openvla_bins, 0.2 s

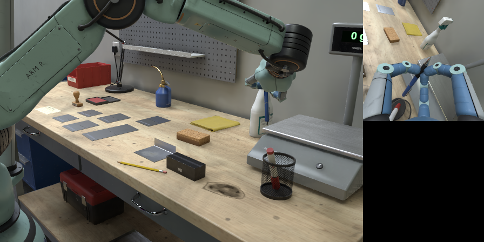R 230 -91 938, 6 21 98, 100 -1 -6, 5, tips 0 -16 132, 8 5 130, -5 5 131. Camera 456, 0 -95 -30

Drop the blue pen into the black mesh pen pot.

151 131 113 146 133 131 0 128 128 128 128 128 128 128 128 128
